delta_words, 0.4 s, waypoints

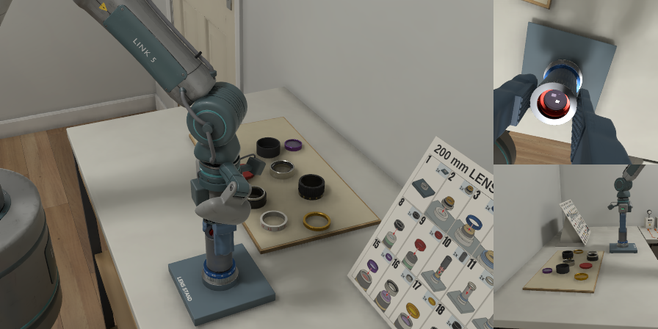R -43 643 772, 1 100 0, 36 0 -93, 44. Base. Camera 757, 0 53 85, 100 0 0

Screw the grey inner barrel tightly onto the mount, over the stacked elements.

R left 9 near 1 cw 20 tipleft 1 close 13 B500500500
